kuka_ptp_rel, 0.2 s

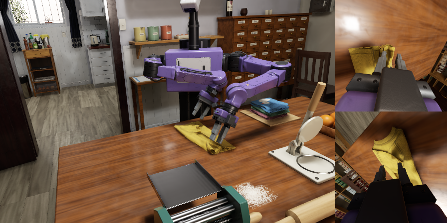R joints 95 -5 79 98 28 143 31, 369 35 77, 25 -49 -84, -16 83 -53, 36. L joints 86 46 85 97 -79 -59 95, 600 117 60, 36 -39 -85, 36 -78 52, 28. Torso joints 641. Base. Camera 1503 69 531, -92 -16 -35, -15 99 -5

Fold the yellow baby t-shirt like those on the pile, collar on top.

R: PTP_REL {A1 -3.09, A2 5.66, A3 4.26, A4 4.16, A5 -1.79, A6 -0.07, A7 4.67}
L: PTP_REL {A1 2.36, A2 -3.60, A3 -1.26, A4 -2.97, A5 3.09, A6 -5.82, A7 2.76}
SET_torso({t1 -2.4})
